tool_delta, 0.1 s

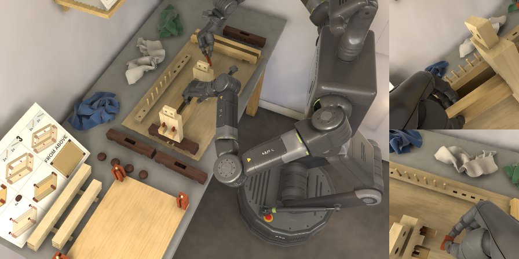R 23 1031 1066, 11 85 -52, -75 42 52, 0, tips 15 38 124, 16 56 125, 6 45 62, -10 43 55, -22 42 50. L -31 1089 874, -19 98 8, 85 20 -48, 15, tips 15 -31 124, 22 -61 125, 4 -62 125, -13 -62 121, -27 -57 108. Base. Camera 1223, -3 83 55, 100 3 0

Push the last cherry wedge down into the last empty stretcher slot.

R528475518501500500500t501508497i501491497m500500500r500499500l500500500 L500500500500500500485t503477492i498513495m500505498r501504499l500500500
